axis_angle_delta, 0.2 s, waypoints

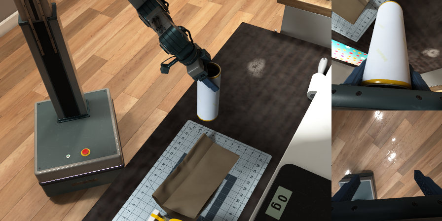R 685 -464 268, 0 0 -100, 0 -100 0, 110. L 574 585 237, 8 56 -82, -99 15 1, 74. Camera 1461 293 1141, -66 10 -75, 22 97 -6

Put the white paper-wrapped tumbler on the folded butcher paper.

right position: 0.0 0.0 0.0; rotation: 0.82 -0.56 0.10 0.1
left position: 6.8 -3.7 0.6; rotation: -0.01 -0.05 -1.00 8.3; gripper: 6.0
